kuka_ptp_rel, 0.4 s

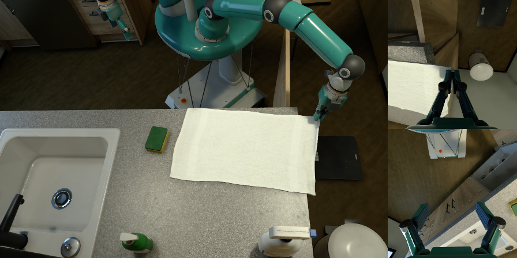R joints -42 36 77 -15 81 46, 434 59 1078, 0 0 -100, 0 100 0, 96. L joints 89 39 50 11 75 -50, 114 772 895, 20 -5 -98, -65 74 -17, 3. Torso joints 516. Camera 701 983 1821, -22 -46 -86, -75 64 -15

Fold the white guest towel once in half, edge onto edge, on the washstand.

L: PTP_REL {A1 0.17, A2 0.15, A3 -0.26, A4 0.06, A5 0.14, A6 -0.15}
L: GRIP(0.3)
